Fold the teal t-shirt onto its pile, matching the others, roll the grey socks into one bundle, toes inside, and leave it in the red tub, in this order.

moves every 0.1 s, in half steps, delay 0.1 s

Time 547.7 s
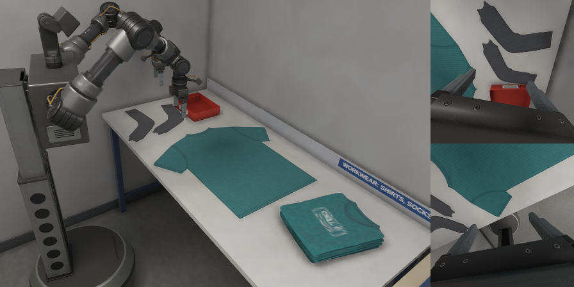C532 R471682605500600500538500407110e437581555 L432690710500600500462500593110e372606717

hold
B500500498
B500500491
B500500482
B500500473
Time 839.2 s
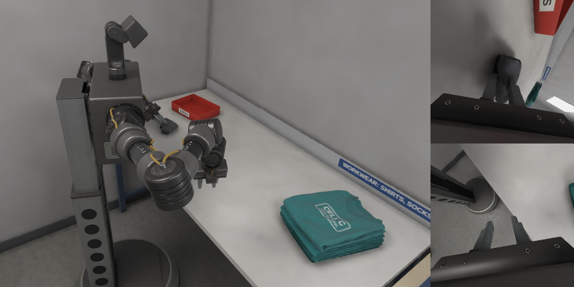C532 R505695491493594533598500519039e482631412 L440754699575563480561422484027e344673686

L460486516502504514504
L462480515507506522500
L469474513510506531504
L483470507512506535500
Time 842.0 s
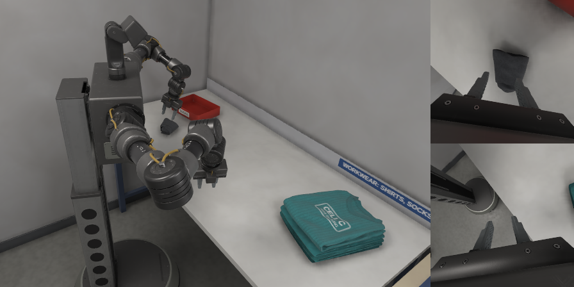C532 R505695491493594533598500519039e482630412 L446738697475596512586528458056e418644715

L507502497503500500500
L513508495505500496500
L523514492510500492500
L530520489513500492500
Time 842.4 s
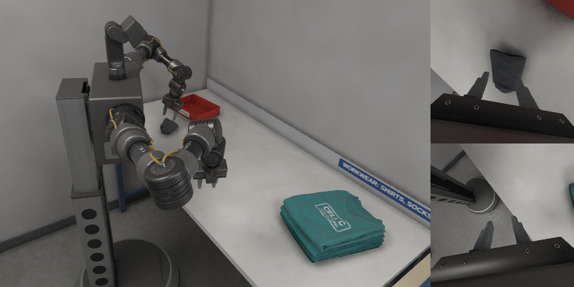C532 R505695491493594533598500519039e482630412 L448740696477596515587527459056e420644715

L531526487516500491500
L527530490516500491497
L516534494514500490500
L506536499513500492500
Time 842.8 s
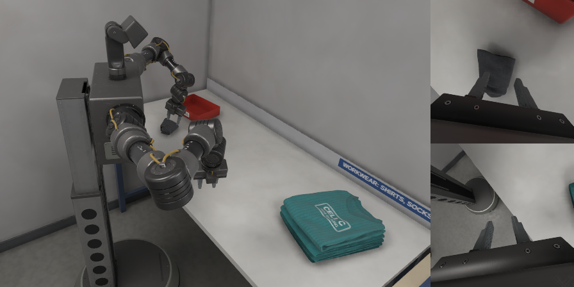C532 R505695491493594533598500519039e482630412 L454745694482595525589527462053e431646713

L497540500512500494500
L497540500509500494500
L497536500505500496500
L498530499
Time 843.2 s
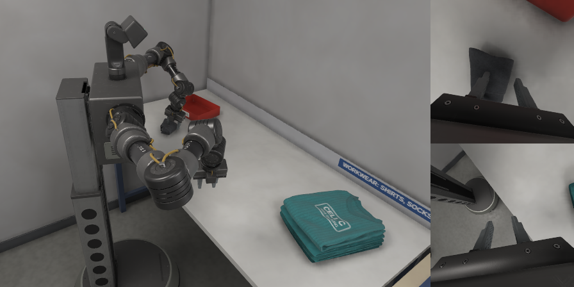C532 R505695491493594533598500519039e482630412 L454754694487594533590525464053e437651711

L500520500
L500512500
hold
hold
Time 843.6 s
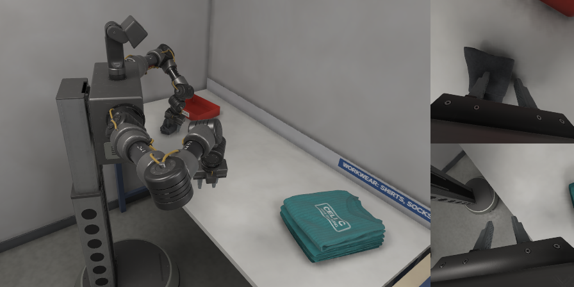C532 R505695491493594534598500519039e482630412 L453757694487593533590526464054e438654710

L497504500500500503493
L493502503501500506487
L492502504504500508500
L492504504504500508490
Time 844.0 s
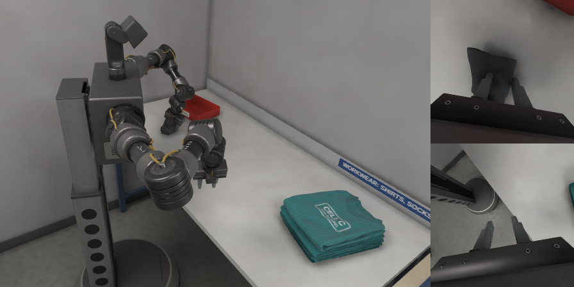C532 R505695491493594534598500519039e482630412 L453757694484593534589529465041e439654710

L492504504505500511500
L493504503504500512495
L492504504504500515500
L489504505504500515492
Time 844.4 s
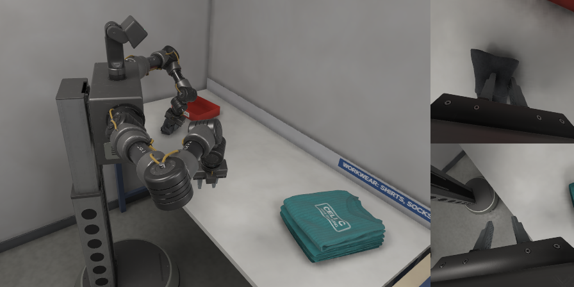C532 R505695491493594534598500519039e482630412 L451757695477590538586537465028e445655708

L490504503505500513500e538502480
L490504503505500513494e538500480
L492502504e522496489
L492502504500498503491e505500496
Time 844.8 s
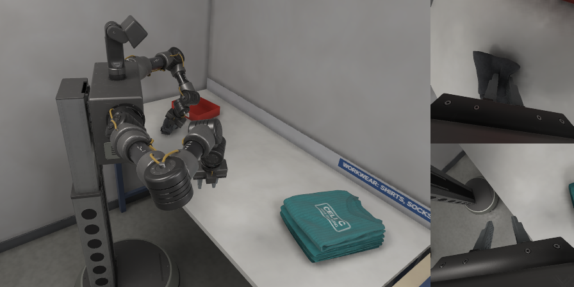C532 R505695490493594534598500519039e482630412 L450756695468585541582547467018e452655704

L492502504e496498502
L492502504500500500493e493504503
L495502504500500500493e492504504
L496504502500500500494e495502504
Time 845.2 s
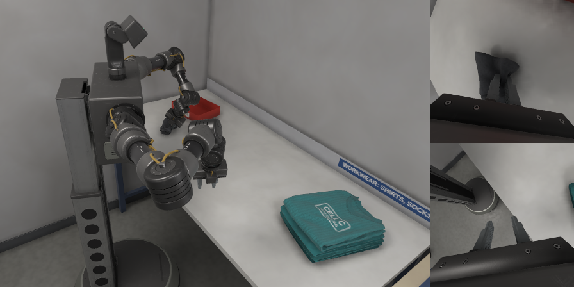C532 R505695491493594534598500519039e482630412 L449756695468585541582547467012e453655704

L496504502499500502494
L496502502499500502494
hold
hold
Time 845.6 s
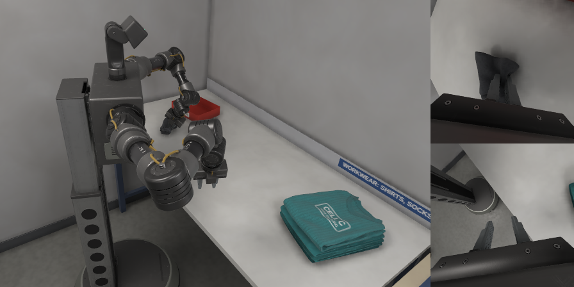C532 R505695491493594534598500519039e482630412 L449756695467585541582547467012e452655704

L499504502
hold
L499502502498500499500
L498500503498500496500
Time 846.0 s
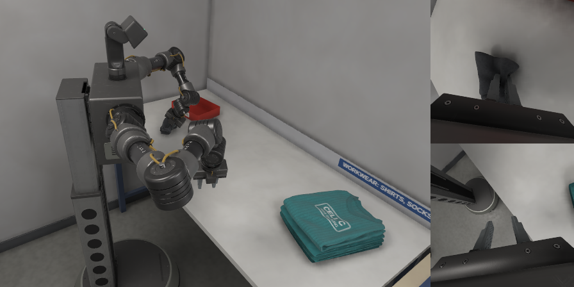C532 R505695491493594534598500519039e482630412 L449756695467585541582547467012e452655704

L496496502497502490500
L496490502493504485500
L497482505491504481500
L495476507490504479500
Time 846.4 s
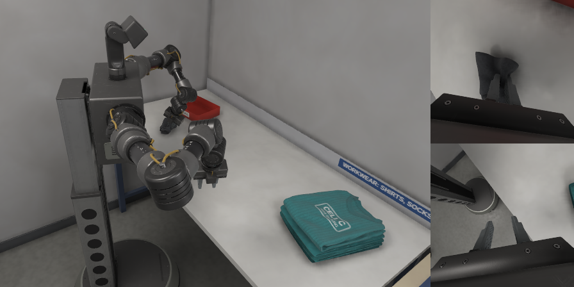C532 R505695491493594534598500519039e482630412 L449754696475589539585540464012e447653707

L494472508490506476500
L494470508490506476500
L495468511490506476500
L496468512489506478500
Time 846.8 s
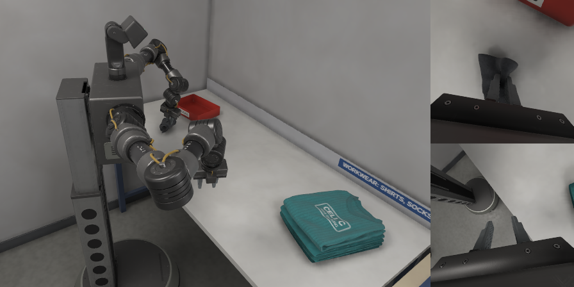C532 R505695491493594534598500519039e482630412 L448748698491594533588523459012e428649714

L500464517489508478500
L507460525489510480500
L510458534489512480500
L514458539490512483500
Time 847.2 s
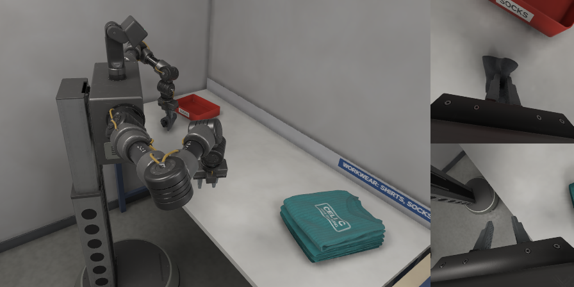C532 R505695491493594534598500519039e482630412 L448741702507597525588506452012e401648716

L515458542491510484500
L516460540494510488500
L514462539496510492500
L514464536497510493500
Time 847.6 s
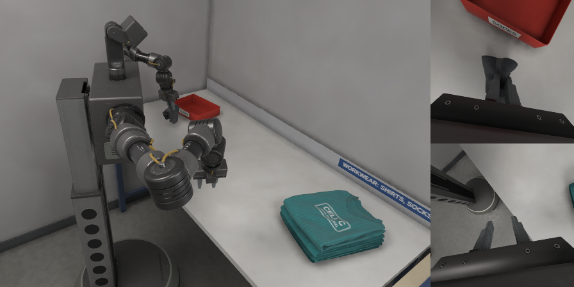C532 R505695491493594534598500519039e482630412 L451732710519596519584494446012e383651712

L514464539496508495500
L514464539496508495500e490494498
L514468539498508496500e497488500
L512472535500508497500e500494500
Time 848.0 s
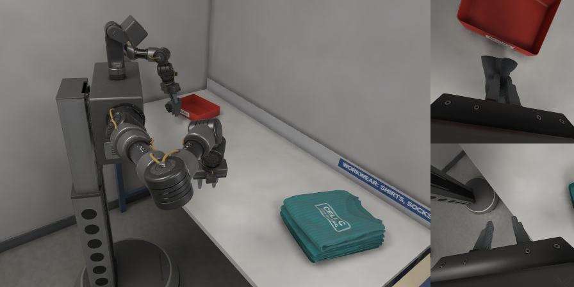C532 R505695491493594534598500519039e482630412 L454724718523596515580490441012e379651711

L510478527500506500500
L509484519500504500500
L505492511
hold
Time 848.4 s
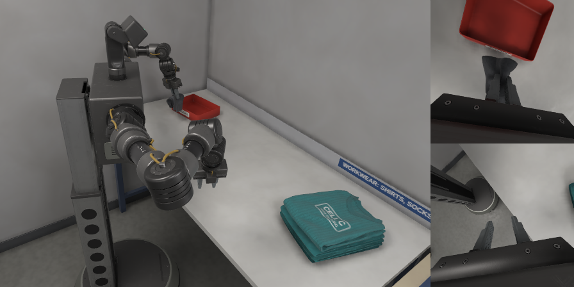C532 R505695491493594533598500519039e482630412 L456721724524596514578490438012e380650712

hold
hold
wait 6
L501498506500502500500
L504496512
